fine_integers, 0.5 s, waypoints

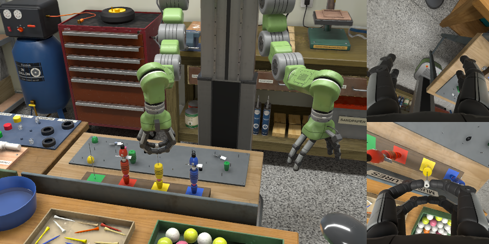R 630 -116 186, -1 0 -100, -40 92 0, 7, tips 19 -13 130, 18 10 130, -18 6 130, -18 -6 130. L 538 366 162, 0 0 -100, 53 -85 -1, 126, tips 18 74 147, 18 -74 147, -18 -74 147, -18 74 147. Base. Camera 1589 222 871, -84 -22 -50, -24 97 -2
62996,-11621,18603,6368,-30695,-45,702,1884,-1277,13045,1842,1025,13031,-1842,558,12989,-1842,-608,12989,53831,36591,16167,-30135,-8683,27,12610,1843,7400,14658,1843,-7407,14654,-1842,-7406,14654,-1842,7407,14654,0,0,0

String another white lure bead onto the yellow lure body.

63022,-11556,18115,6359,-30785,49,0,1876,-682,12708,1842,93,12518,-1842,-126,12624,-1842,78,12625,53781,36633,16179,-30139,-8684,31,12610,1842,7400,14657,1842,-7407,14654,-1842,-7406,14654,-1842,7408,14653,-22,-3,1
